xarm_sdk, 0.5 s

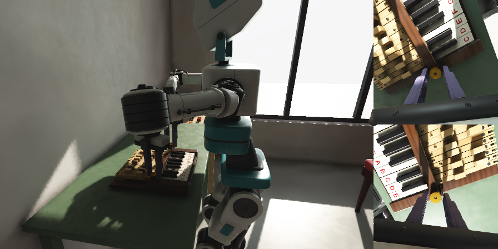R 315 -36 79, 0 -1 -100, 89 -46 0, 37. L 307 237 78, 0 0 -100, -95 32 0, 37. Base. Camera 47 871 525, 19 -92 -34, -98 -20 -1
right.set_servo_cartesian([315.0, -35.5, 79.2, -179.9, 0.4, 62.8])
right.set_gripper_position(246)
left.set_servo_cartesian([307.4, 237.3, 78.4, -179.8, 0.0, -109.0])
left.set_gripper_position(243)
base.move(0.0, 0.0, 0.0)

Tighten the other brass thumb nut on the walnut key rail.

right.set_servo_cartesian([314.7, -35.2, 79.2, -179.9, 0.4, 60.8])
right.set_gripper_position(107)
left.set_servo_cartesian([308.1, 237.3, 78.4, -179.7, 0.0, -111.1])
left.set_gripper_position(123)
base.move(-0.1, 0.0, 0.0)
